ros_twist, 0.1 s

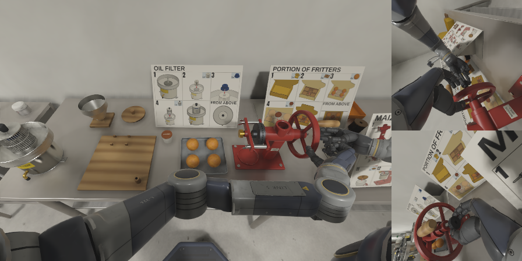R 492 -459 993, 10 99 -8, 86 -13 -50, 25, tips 13 27 123, 24 67 125, 6 67 125, -10 43 56, -22 42 51. L 410 -394 1028, 92 -1 -38, 1 100 0, 40, tips 15 -19 124, 23 -74 125, 7 -75 125, -10 -40 66, -22 -39 60. Base. Head 0 50. Camera 112 -4 1477, 64 0 -77, 0 -100 0

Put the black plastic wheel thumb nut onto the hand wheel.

right_twist: {linear: {x: 0.006, y: 0.008, z: -0.005}, angular: {x: 0.00, y: 0.00, z: 0.00}}
right_gripper: {position: 0.011}
right_thumb: {thumb_x: 0.007, thumb_y: -0.042, thumb_z: 0.024}
right_index: {index_x: 0.000, index_y: 0.013, index_z: 0.004}
right_middle: {middle_x: 0.002, middle_y: 0.013, middle_z: 0.008}
right_ring: {ring_x: 0.000, ring_y: 0.000, ring_z: 0.000}
right_little: {little_x: 0.000, little_y: 0.000, little_z: 0.000}
left_twist: {linear: {x: -0.006, y: 0.000, z: 0.003}, angular: {x: 0.00, y: 0.00, z: 0.00}}
left_gripper: {position: 0.040}
left_thumb: {thumb_x: 0.000, thumb_y: 0.000, thumb_z: 0.000}
left_index: {index_x: 0.000, index_y: 0.000, index_z: 0.000}
left_middle: {middle_x: 0.000, middle_y: 0.000, middle_z: 0.000}
left_ring: {ring_x: 0.000, ring_y: 0.000, ring_z: 0.000}
left_little: {little_x: 0.000, little_y: 0.000, little_z: 0.000}
cmd_vel: {linear: {x: 0.000, y: 0.000}, angular: {z: 0.00}}
head: {pan: 0.00, tilt: 0.00}
